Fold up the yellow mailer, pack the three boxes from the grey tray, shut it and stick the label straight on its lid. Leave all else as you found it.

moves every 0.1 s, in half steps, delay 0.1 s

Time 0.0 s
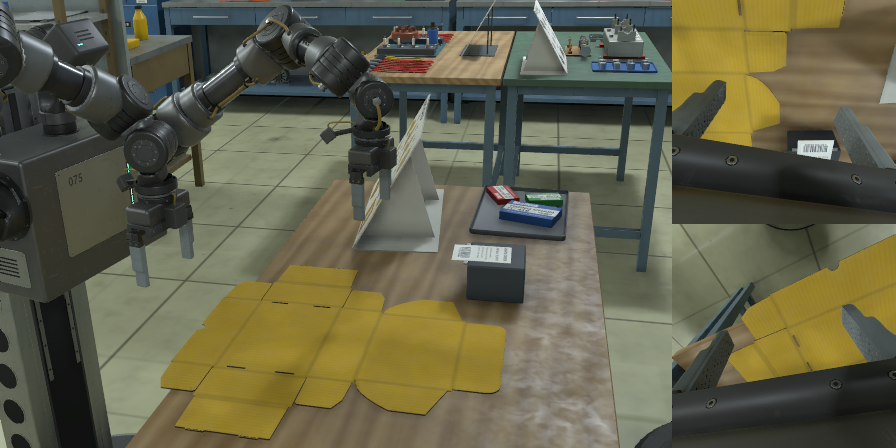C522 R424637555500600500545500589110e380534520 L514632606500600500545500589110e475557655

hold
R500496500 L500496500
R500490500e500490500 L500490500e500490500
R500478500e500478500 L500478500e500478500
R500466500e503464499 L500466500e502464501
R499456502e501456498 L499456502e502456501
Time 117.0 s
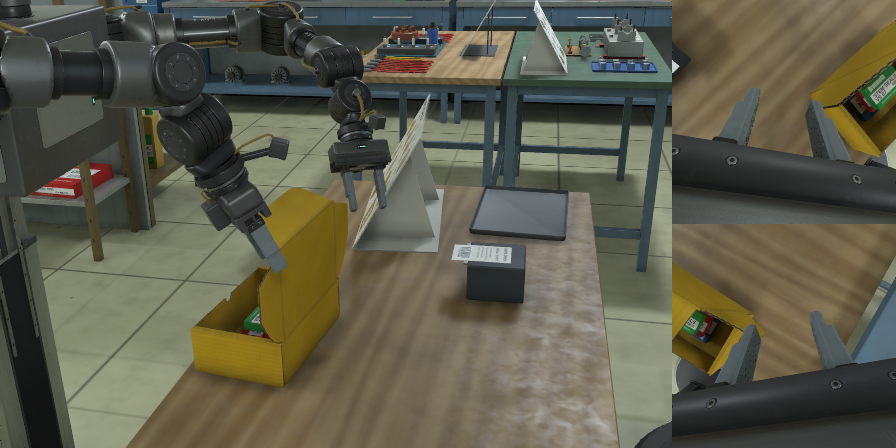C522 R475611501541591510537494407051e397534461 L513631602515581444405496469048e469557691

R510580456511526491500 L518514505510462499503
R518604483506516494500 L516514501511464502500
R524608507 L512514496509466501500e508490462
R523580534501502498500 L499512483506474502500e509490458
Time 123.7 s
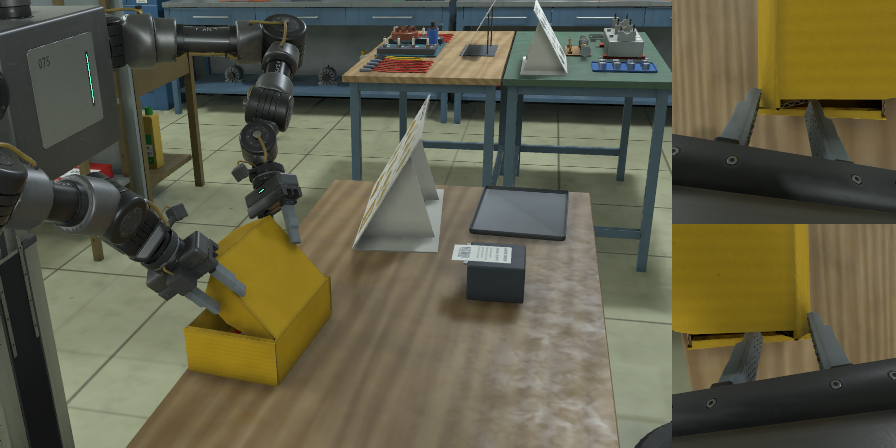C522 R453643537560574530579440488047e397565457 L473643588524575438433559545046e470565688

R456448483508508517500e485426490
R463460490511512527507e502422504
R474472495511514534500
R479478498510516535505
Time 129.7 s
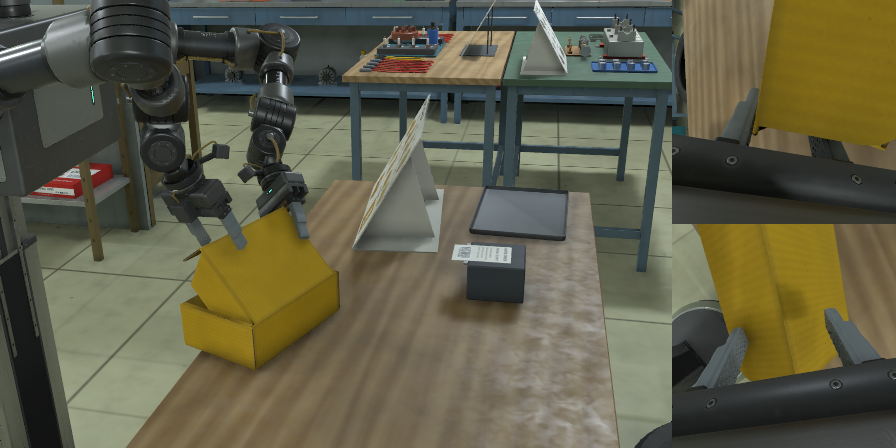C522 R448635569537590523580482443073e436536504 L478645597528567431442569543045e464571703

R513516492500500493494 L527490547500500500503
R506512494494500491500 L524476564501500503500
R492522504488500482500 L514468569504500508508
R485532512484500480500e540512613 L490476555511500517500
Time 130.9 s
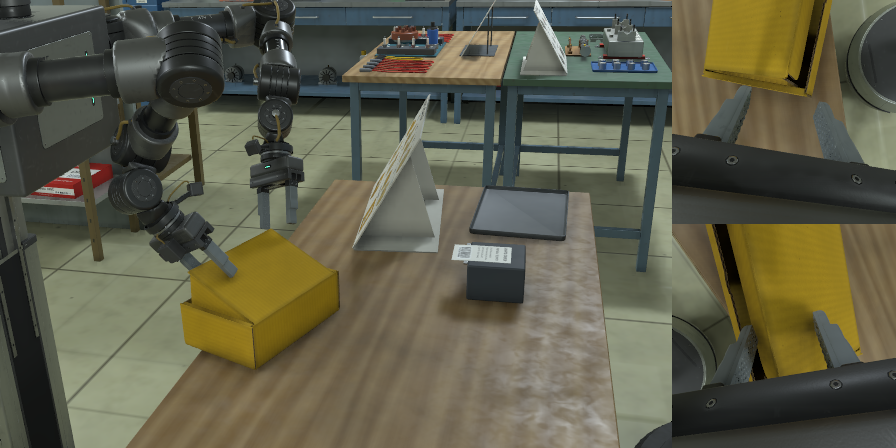C522 R445649571559580509571453448057e445549547 L467643615501585447424535555064e463556707

hold
R499502502500500500496
hold
hold
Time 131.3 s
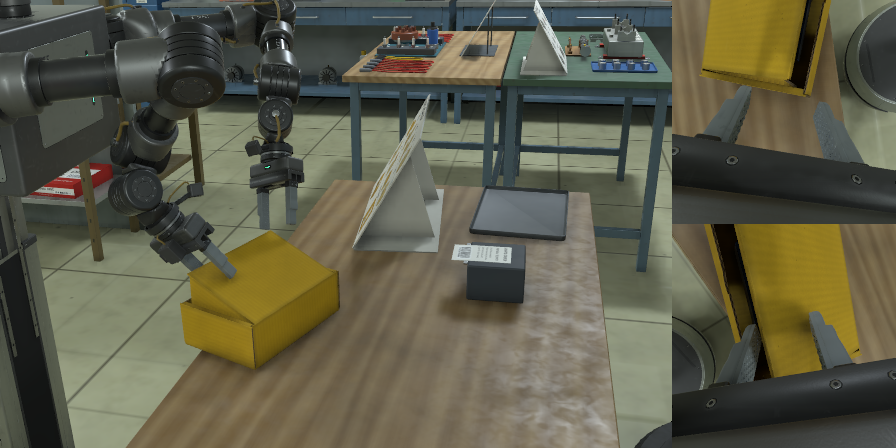C522 R445649571560580509571452449050e445549548 L467643615501585448424534555064e464556707

hold
R486498510509498516500
R477494521518496527512 L500500500
R475494519526498537500
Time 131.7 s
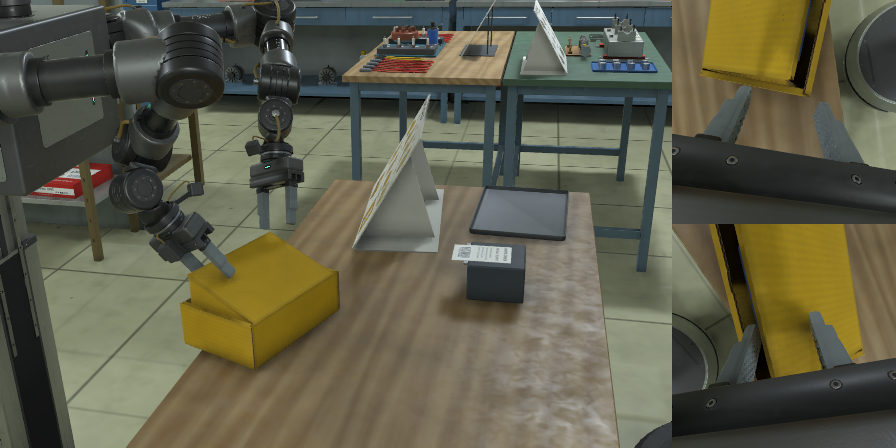C522 R444649572556582511574457448050e445549545 L467643615501585447424535555064e464556707

R480498516527498535523
R484508513524498533500
R484516513522498529500
R484526513518498524500
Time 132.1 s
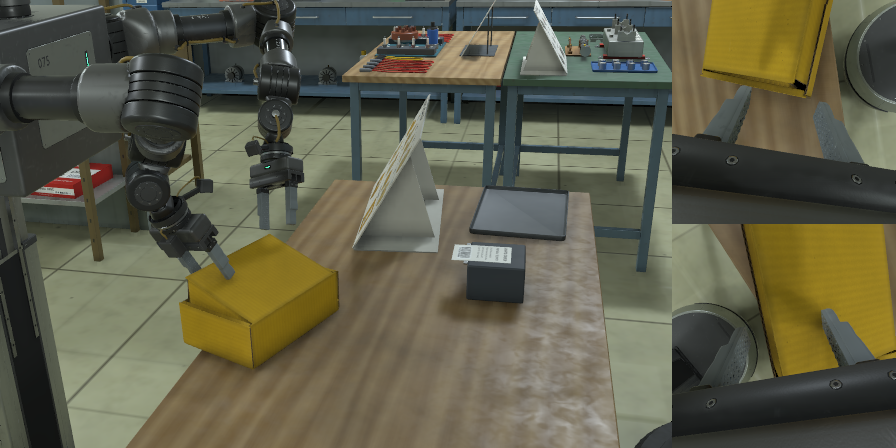C522 R440650575535590526581485444073e440556507 L467643614501585448424534555064e464556707

R490530508513500516500
R495530504508500510500
R497528501
R497522501
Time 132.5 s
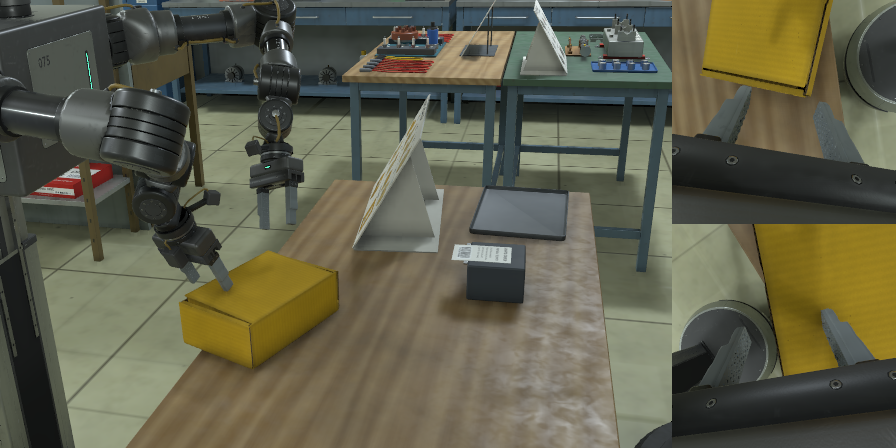C522 R439655576528591532582494443072e436564500 L467643615501585448424534555064e464556707

R499518502
hold
hold
hold
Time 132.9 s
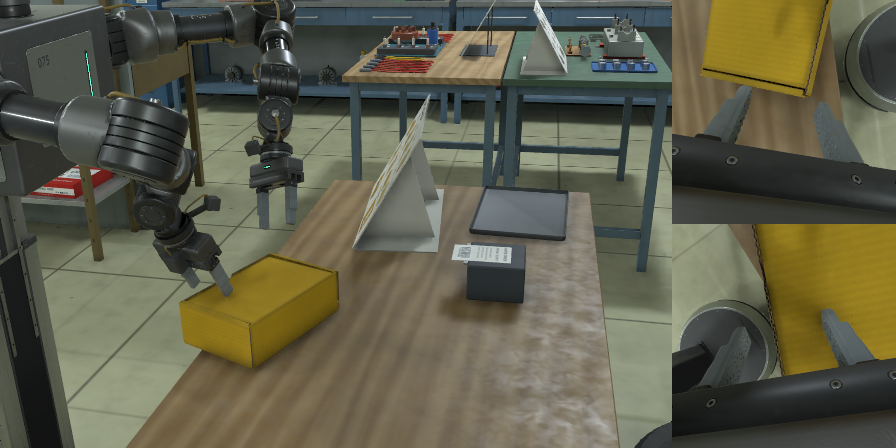C522 R439657576529590531582494443073e436565500 L467643615501585448424535555064e464556707

hold
R500508500493500493495 L478522468498500499500
R501510498488500482500 L457546438497498498496e524542439
R504512498482500476494 L445562420498498496500
R505510496482500476494 L454560428498498496489
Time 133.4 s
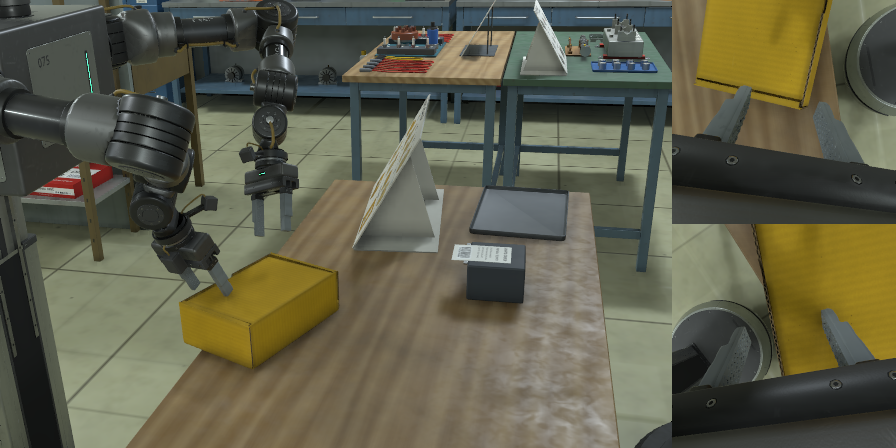C522 R439658576534590527581486443069e438565505 L463647610501585447424535554064e466560702

R506508494481500475494 L468552447
R508506496483500474494 L486544471498500499495
R509502494488498482494 L498526484498498499500
R512500493496496492494e498508499 L505510489500496500500
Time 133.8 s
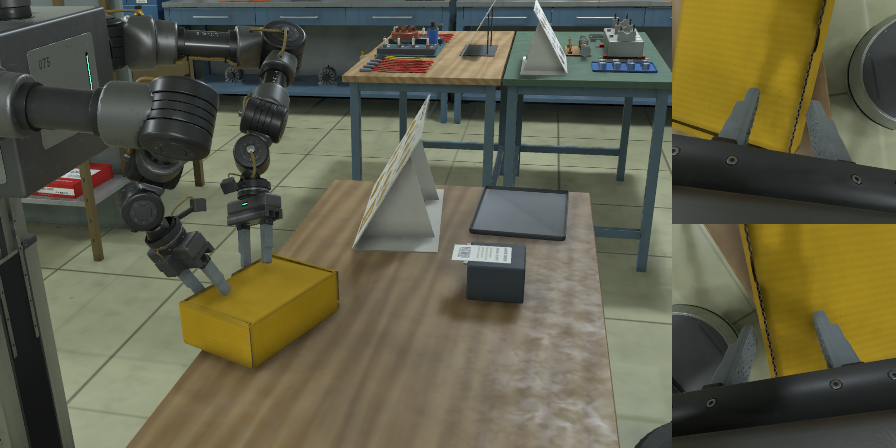C522 R441659575551585516577464447055e445563530 L457658598503584446424537553048e469571690

R519500482498492499494e482532401 L510498485500490500500
R527502470502486501500e462538347 L516498477500486500500
R535502458502480501500e444536328 L516500472500480500500
R539502459500478500500e437532343 L519502472500478500500
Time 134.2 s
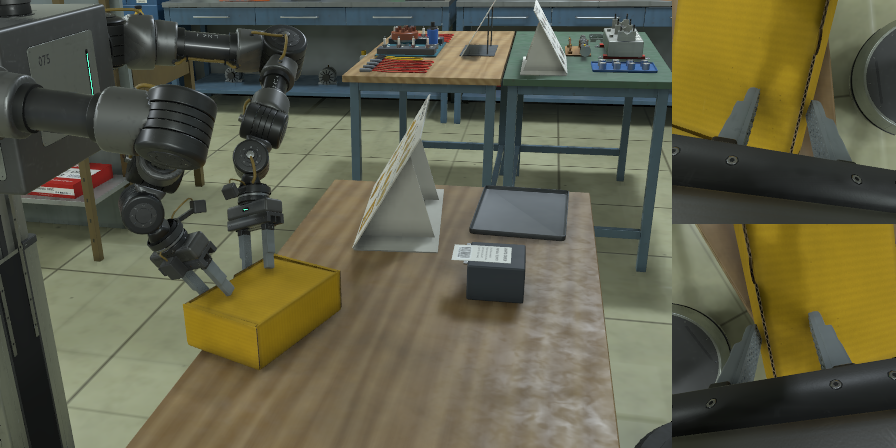C522 R444659572550584518580463452049e439568508 L459658596507584446421538548048e469571687

R544500459500478500500e431526365 L521500473500478500500
R545500461500478500500e434516389 L523500472500478500500
R544502459503478499500e442504411 L522502471500478500500
R543500461501478498500e452498432 L519498472501478498500
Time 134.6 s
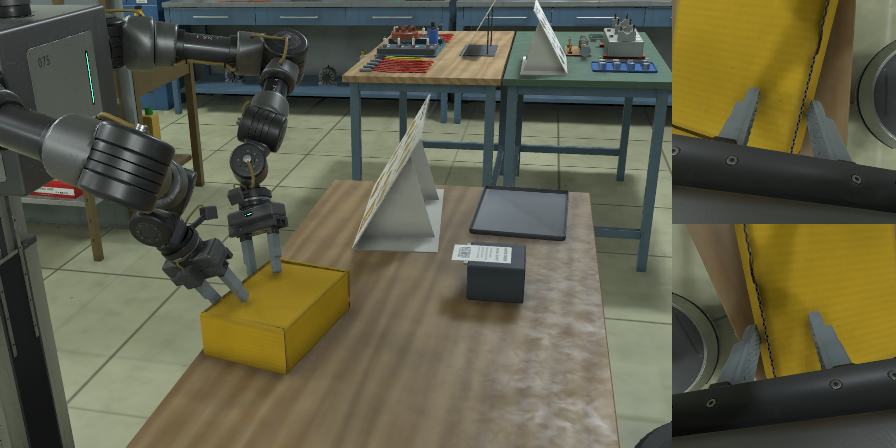C522 R451659565548585524585463463049e430572490 L462659591514584447415537537048e470572682

R530500472 L513498480
R516502487500494500505 L507498490500494500508
R500506500 L499494502
R496508502 L497480505500498500507
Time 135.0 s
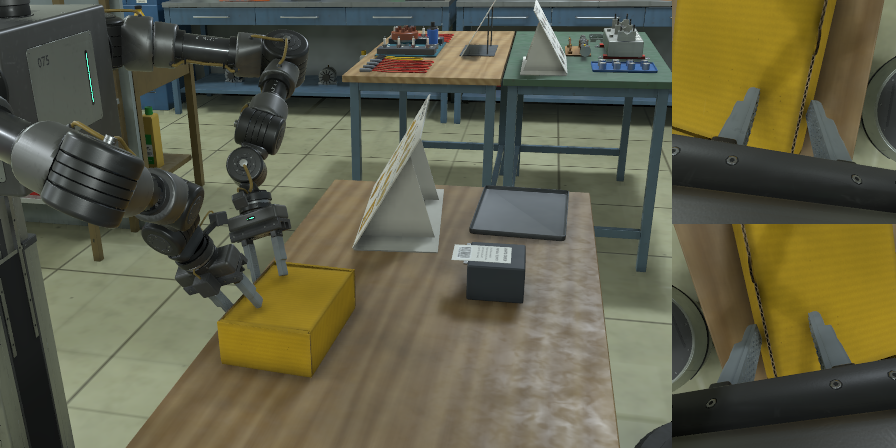C522 R456659560545584530588463472048e424571481 L465658587519584449412537529049e471571676

R496510502 L507448507499498497500
L528424509500498493497
L564432523500496486500
L594460536500494478500e497464544
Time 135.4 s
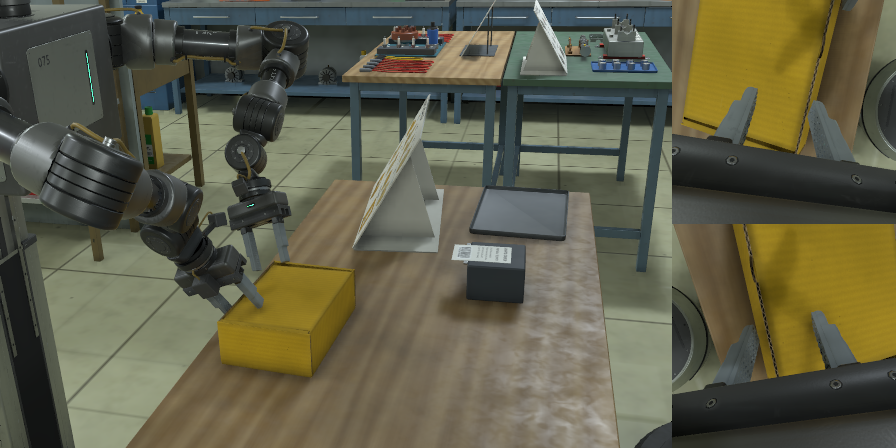C522 R456659560546584530588462472054e424572481 L468648588522583449413540527053e472562679

L613484544501492474500e494488549
L620488547500490471495e491498549
L619490545500490471500e491504547
L618488547500490471500e491506547
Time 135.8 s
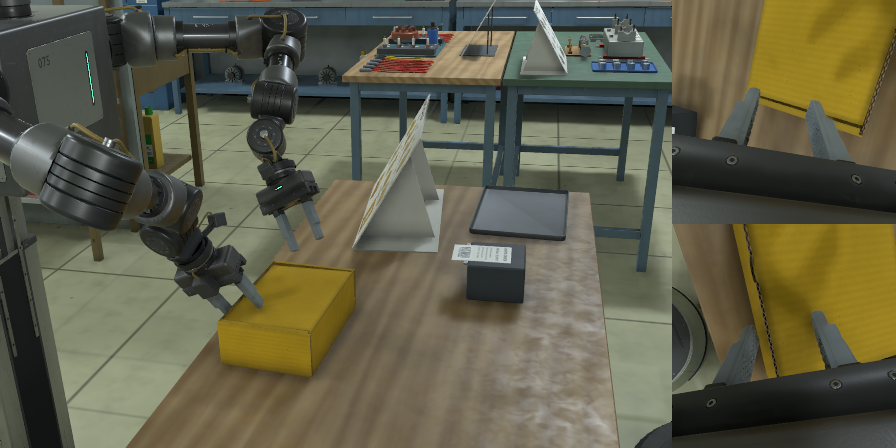C522 R456659560546584529588461471054e424572481 L488644597539578451419554523048e470561688

L616488546500490471500e491508539
L614488545500490471495e491512535
L616488546498490470500e491512528
L614488545497490472500
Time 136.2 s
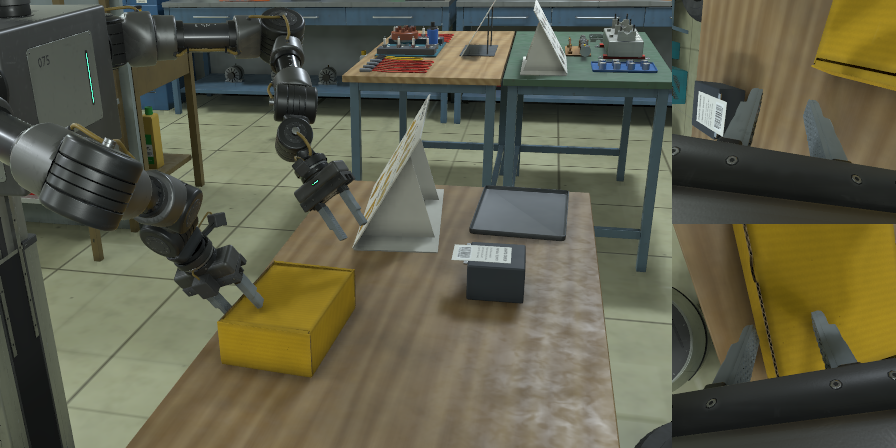C522 R456659560546584529588461472054e423572481 L508642604554571454428567519043e469562693

L616486546499490473500
L616486546500490471496
L613498544500492471500
L603516540499492473500
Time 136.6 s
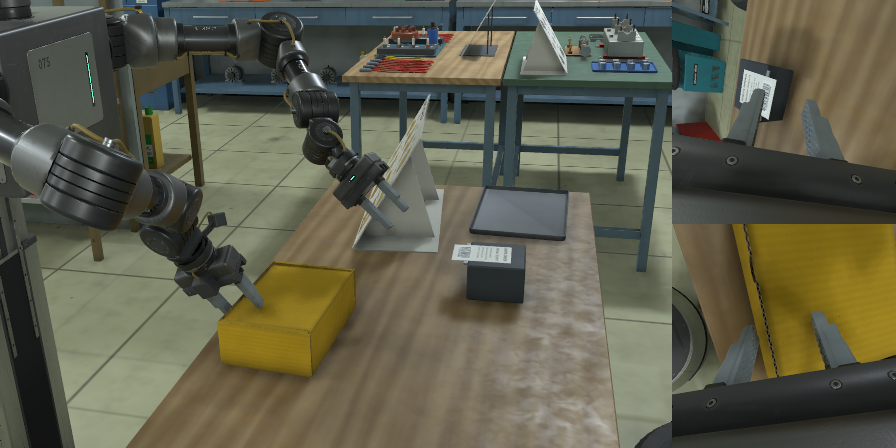C522 R456659560546584529588461471054e424572481 L532639614570558458442580514039e467566697

L575552528499494480500
L541580515
L514568504
L503532499499500497500
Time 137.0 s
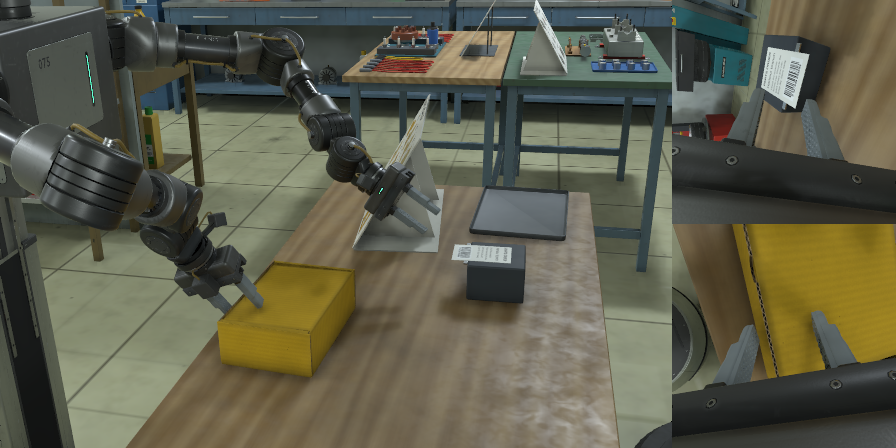C522 R456659560546584529588461471054e424572481 L545647619577550460451586512039e467575694

hold
hold
hold
hold
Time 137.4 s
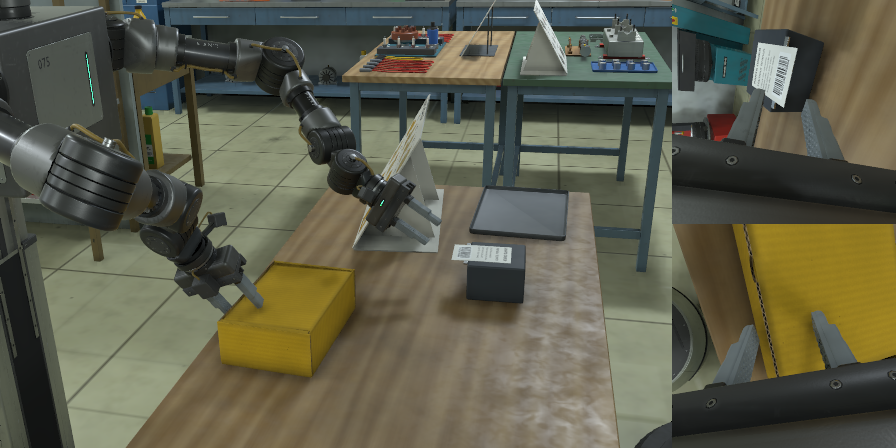C522 R456659560546584529588461471054e424572481 L545651619578549460452587512039e467578692

hold
L501502498
hold
L501502498
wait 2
L521512487
L540524476
L549530470
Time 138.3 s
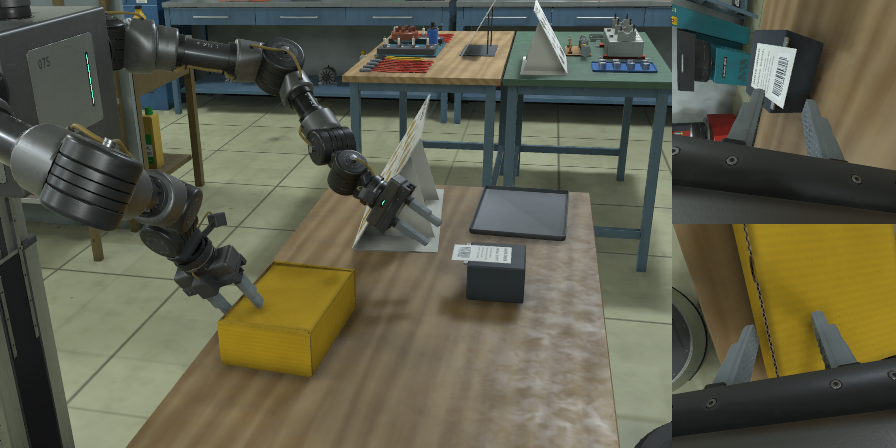C522 R456659560546584529588461471055e424572481 L548652618578548460452587512039e467580688

L545528475
L539526478
L534522482
L522514488
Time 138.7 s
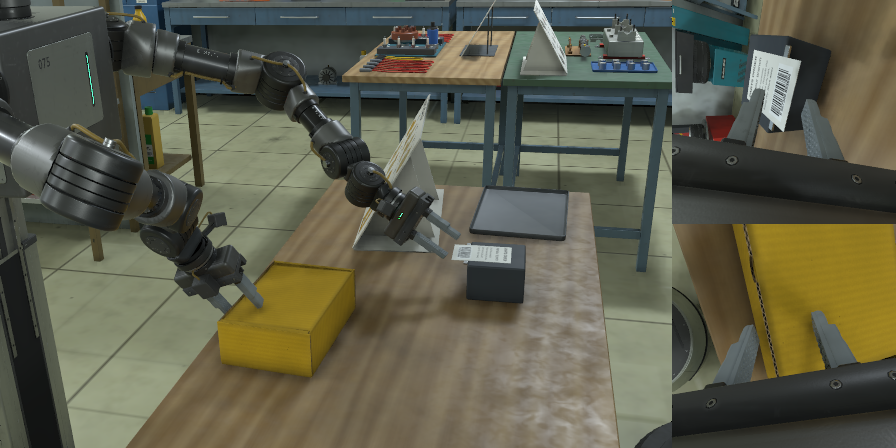C522 R456659560546584529588461471054e424572481 L556658613578549460452587512039e468586678

hold
hold
L500502500500500500461
L502502501
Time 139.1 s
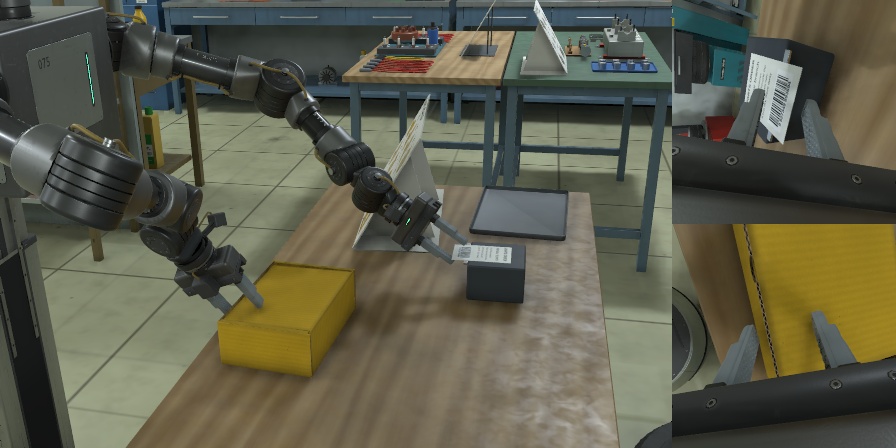C522 R456659560546584529588461471054e424572481 L558659612578549460452587512039e468587676

hold
hold
L500500500
hold
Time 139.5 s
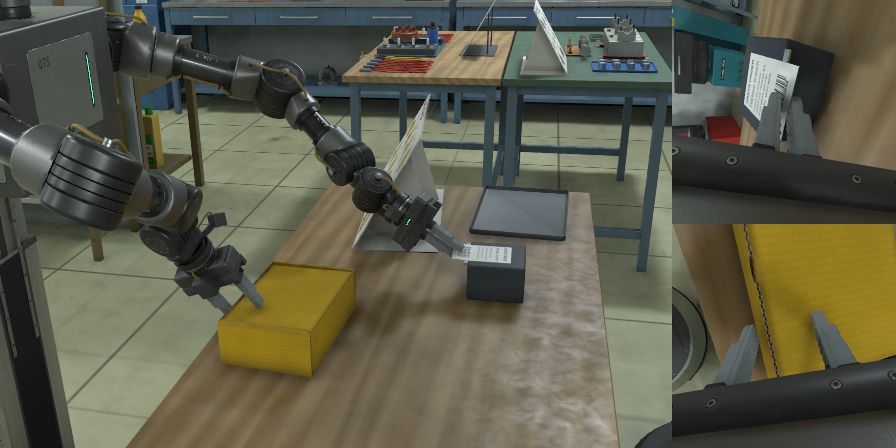C522 R456659560546584529588461471054e424572481 L558658612578548460452587511006e468587676

hold
hold
hold
L496516502
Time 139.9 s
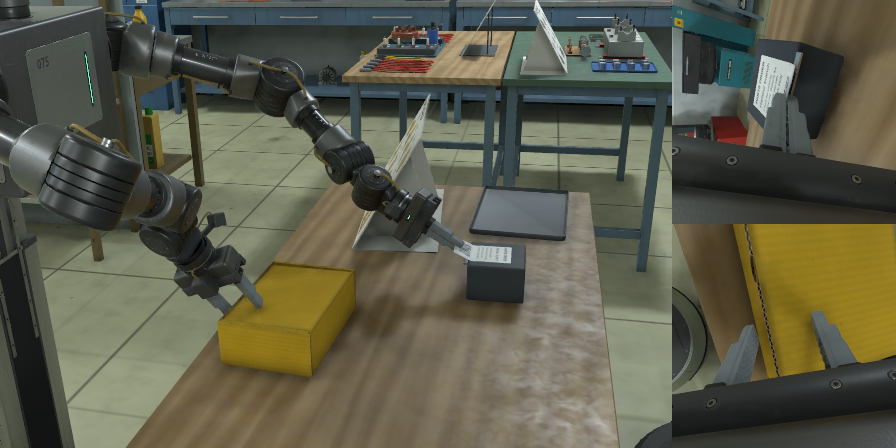C522 R456659560546584529588461471055e424572481 L559656612579546460454588510000e468587676

L497504501
R500506500 L497480501
L496452499
L497428501
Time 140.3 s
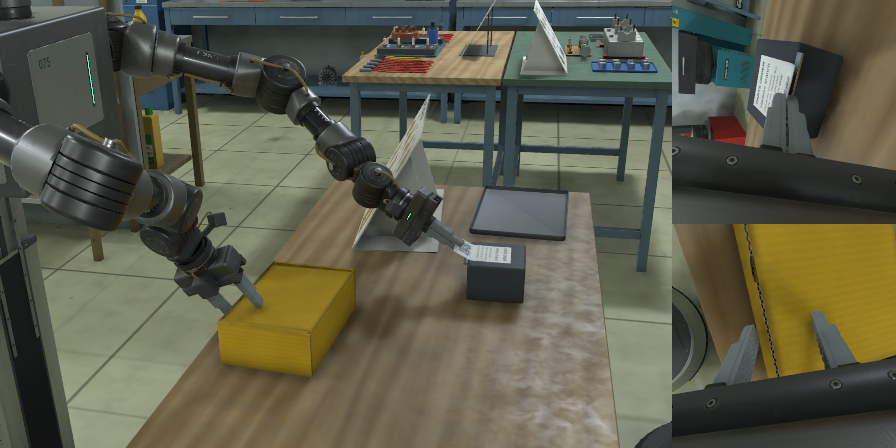C522 R456659560546584530588462471054e424572481 L558654612578548460452587511000e468585677

L499424502
L501428498
L498428496
L478436486
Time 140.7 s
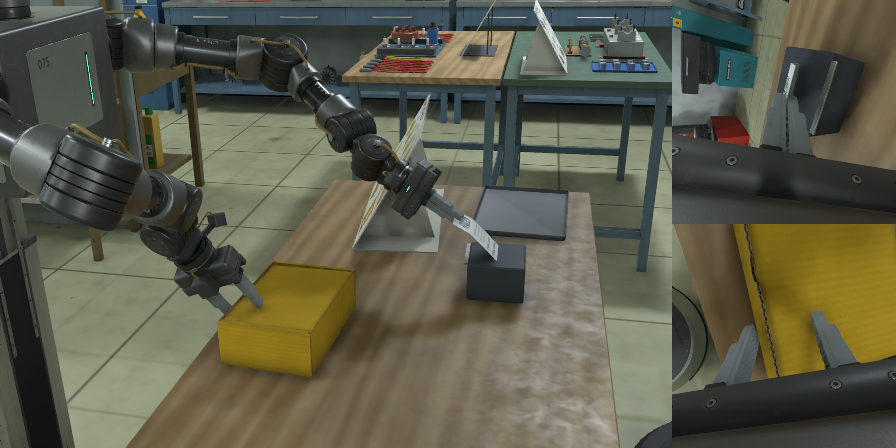C522 R456659560546584530588462471054e424572481 L558640612578548460452587512000e470574683

L458446477
R499502502 L432470465
R500498500 L421490457500502500500
R500496500 L415504455
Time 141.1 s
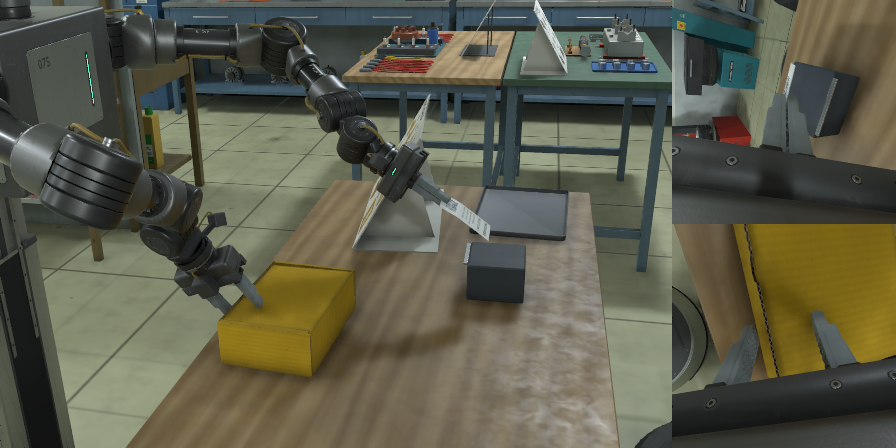C522 R456659560546584529588462472054e424572481 L547631606578549460452587512000e470566687

R499494502 L414502452500504500500e502492494
R499490502 L411500453
R499488502 L410500452
R500486500 L411504453
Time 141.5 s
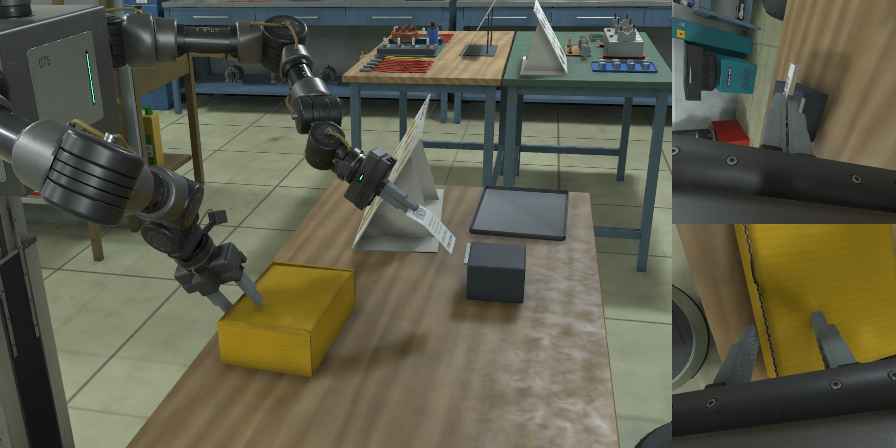C522 R456658560545584530588463472054e424570481 L530631598577548458452587513000e470565685

R501480498500500500495 L414504452499502502500
R504456486498500506500 L413504454
R509436472498500513494 L412502456500504500500
R519432450499502523494 L411500453
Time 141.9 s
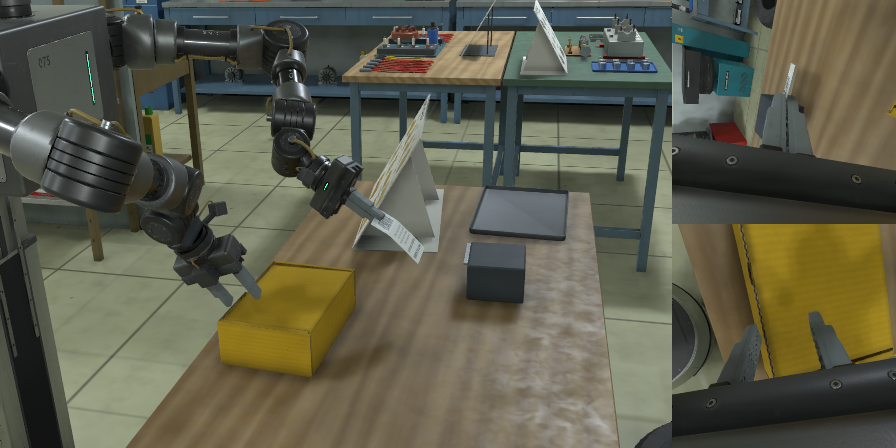C522 R456652559543585529589464472048e424567481 L515632590576549457452587513000e471567682

R522448435499502531500 L413500454
R526458421497502537494e479428481 L411502450502502501500
R526462421497502537500 L412504451
R526460421497502537494 L411504453500502500500
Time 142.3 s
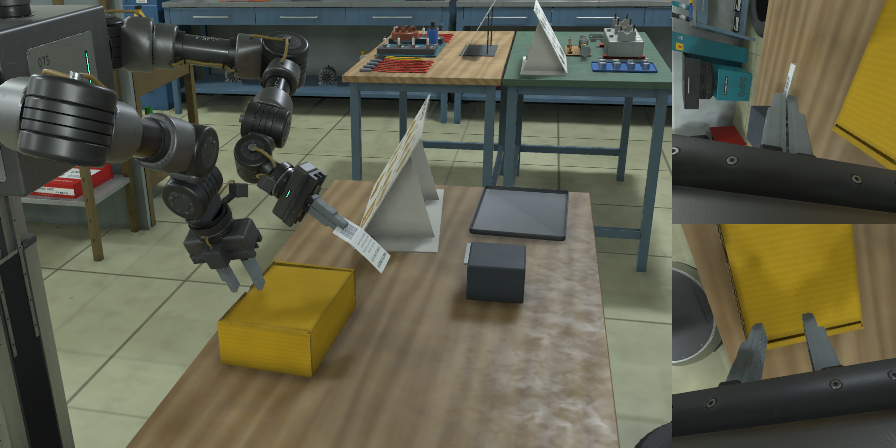C522 R460642546526592528594482471037e421552476 L498632581575549456452587514000e471572674

R524462427497502534500 L410504455
R516472451496502524494 L411500453500502500500
L413502454500502500500
R499500497499500502494 L413502457
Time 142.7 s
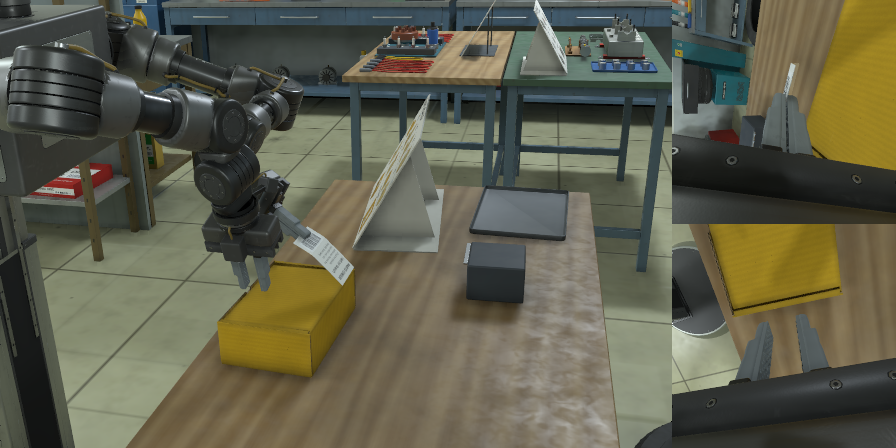C522 R464636535509596526595500470025e419543476 L482632572575549455452586515000e466592665

R499502502500500500500 L417500459
R500500500500500500495 L444500472500500500500
R500500500 L474500485
L497500498
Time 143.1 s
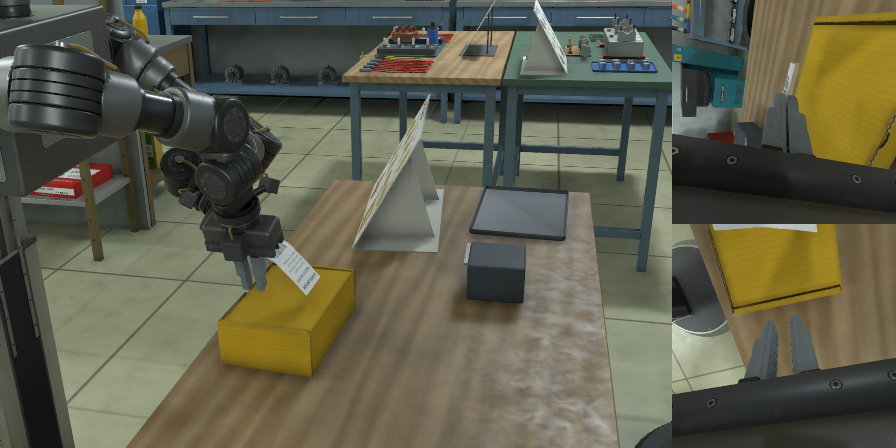C522 R464636534508596526595500470014e419543476 L468632565574549455452586515000e453615657

hold
hold
hold
hold
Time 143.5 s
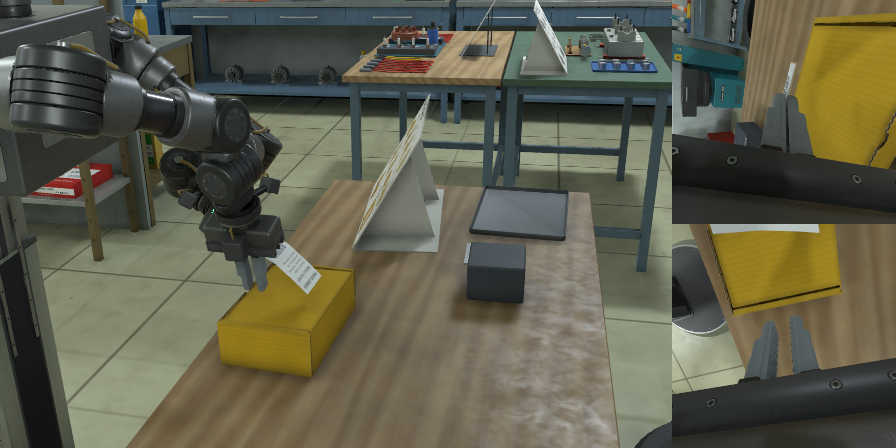C522 R464636535508596526595500470014e419543476 L468632565574549455452587515000e452615656

L497498501
hold
hold
hold
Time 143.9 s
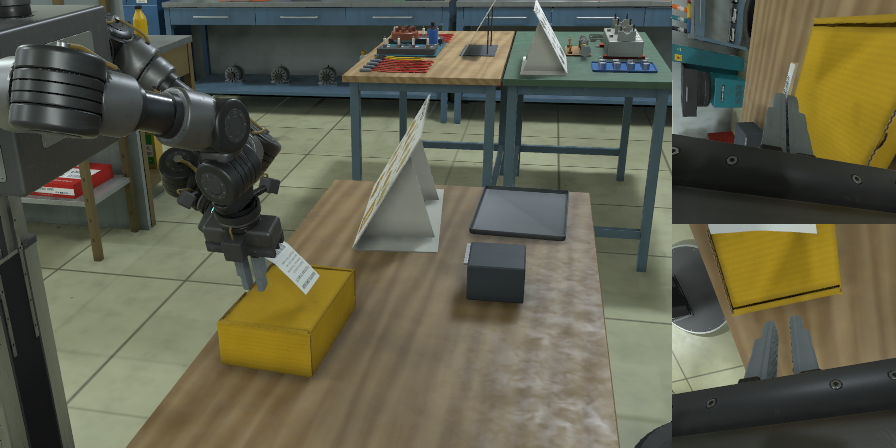C522 R464636535508596526595500470014e419543476 L468632565574549455452587515000e452616656

hold
L501524496500502500500
L503544495
L507550497
L503542499
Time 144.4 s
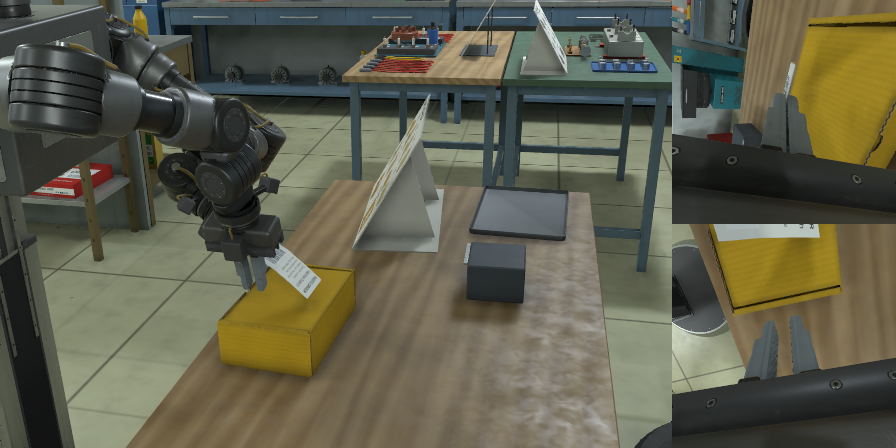C522 R464636535508596526595500470014e419543476 L468637565574549454453587515000e459604653

L493534503
L486532507
L482534509
L483536508
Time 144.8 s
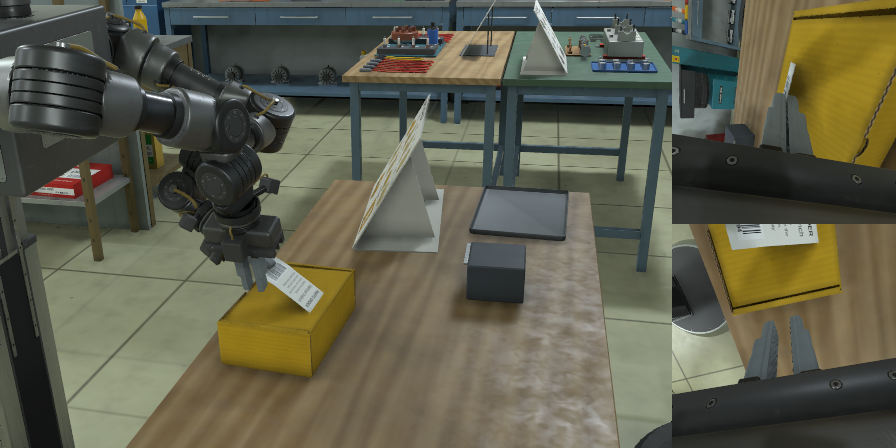C522 R464636534508596526595500470014e419543476 L467643565574549454453587515000e462599650

L485536504
L488536504
L489532502
L493524503500500500514
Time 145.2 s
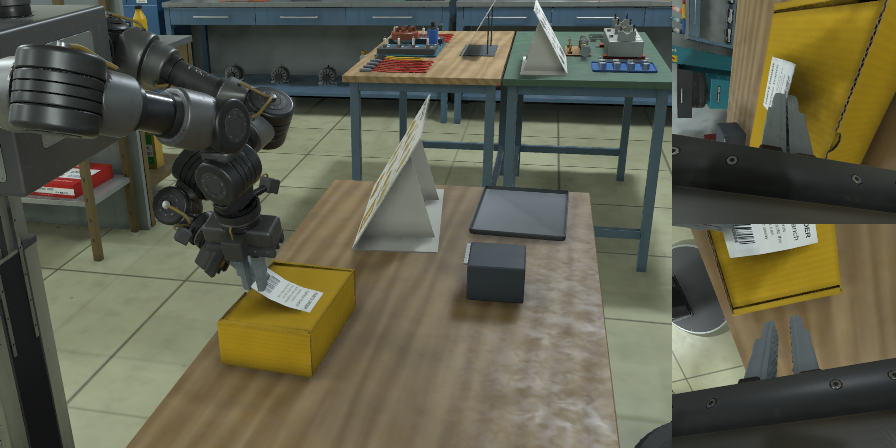C522 R464636534508596526595500470014e419543476 L464651566574549454452587515000e462594645

L494514501
L496506502
hold
hold
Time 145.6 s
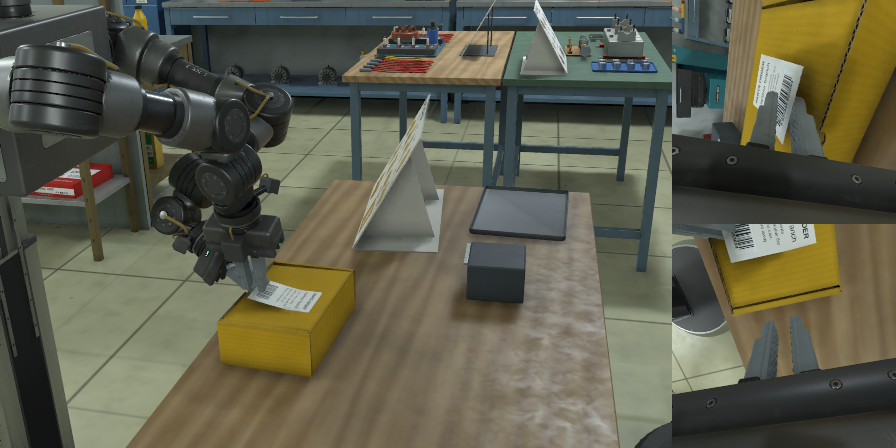C522 R464636534508596526595500470014e419543476 L463653566574549454452587515014e462594643

L500500500
hold
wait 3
L502500501
hold
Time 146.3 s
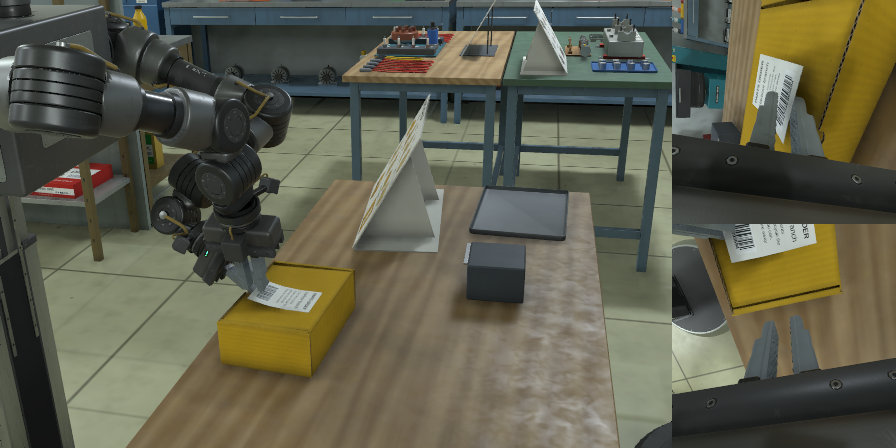C522 R464636534508596526595500470014e419543476 L463653567574549454452587515014e462594643

hold
hold
L489498505
R503502507 L476496508
R512514539 L465490510
